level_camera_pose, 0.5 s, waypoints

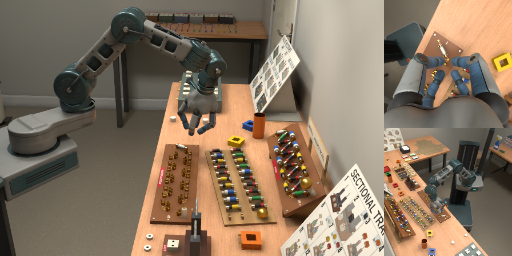R 15 681 1408, -21 95 21, 93 26 -25, 29, tips 0 -24 158, 24 0 158, 0 24 157, -24 0 158. Base. Camera 794, 1 44 90, 100 -1 0
R504670602479595521593526475029t500500500i500500500m500500500r500500500 B500500500

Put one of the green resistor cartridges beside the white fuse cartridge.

R524669590509599514539510409029
